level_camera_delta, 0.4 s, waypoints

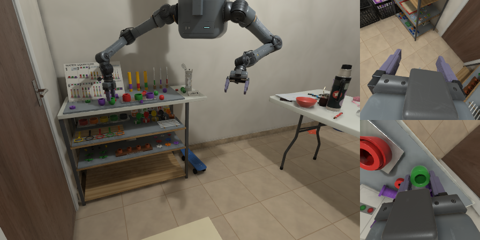R -502 444 1381, 0 100 0, -26 0 -96, 49. L 306 302 1072, -31 62 -72, -92 0 40, 94. Base. Camera 1326, 0 41 91, 100 0 0

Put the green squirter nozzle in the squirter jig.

R500490500500499500490 L500500500 B500500500
